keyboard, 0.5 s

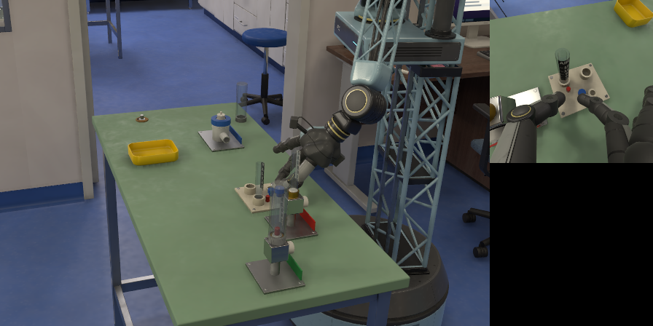R 114 731 1447, -64 77 6, 6 -3 100, 21, tips 0 -23 176, 30 125 157, 0 21 178, -30 125 157. Camera 791, 1 43 90, 100 -3 0

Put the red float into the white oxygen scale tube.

> a15 r1 q18 l6
